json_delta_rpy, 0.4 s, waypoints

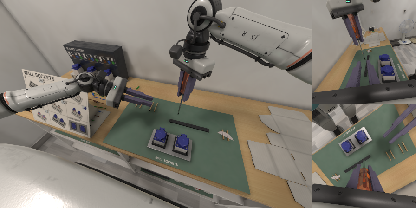R 484 16 250, 0 0 -100, 66 75 0, 25. L 445 152 212, 25 -90 -35, -97 -21 -14, 20. Base. Camera 145 25 546, 64 21 -74, 31 -95 0

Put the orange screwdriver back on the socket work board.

{"right": {"position": {"x": 12.1, "y": 4.4, "z": -0.3}, "rotation": {"roll": 0.1, "pitch": -0.4, "yaw": 25.8}, "grip": 0.00}, "left": {"position": {"x": 38.4, "y": -85.0, "z": -6.4}, "rotation": {"roll": -30.4, "pitch": 0.0, "yaw": 0.4}}}
